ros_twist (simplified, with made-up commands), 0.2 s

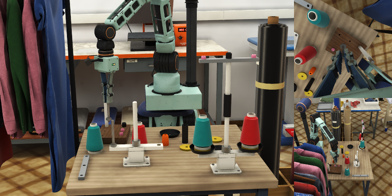R 319 -270 187, 0 -1 -100, -74 -67 0, 9. Base. Camera 2078 -131 656, -97 2 -26, 2 100 -2

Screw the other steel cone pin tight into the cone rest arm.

twist: {linear: {x: 0.098, y: 0.082, z: 0.119}, angular: {x: -0.02, y: 0.00, z: 0.73}}
gripper: {position: 0.000}
cmd_vel: {linear: {x: 0.000, y: 0.000}, angular: {z: 0.00}}
